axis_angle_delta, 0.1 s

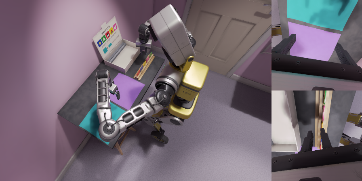R 334 -160 139, 0 0 -100, -97 -24 0, 22. L 362 262 139, 0 0 -100, 100 -3 0, 110. Base. Camera -10 542 933, 26 -41 -87, -88 -47 -4

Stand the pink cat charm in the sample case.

right position: -1.3 -2.0 -0.7; rotation: 0.01 0.03 -1.00 8.8; gripper: 1.7
left position: 0.0 0.0 0.0; rotation: -0.17 -0.09 0.98 0.1
base: 0.0 0.0 0.0
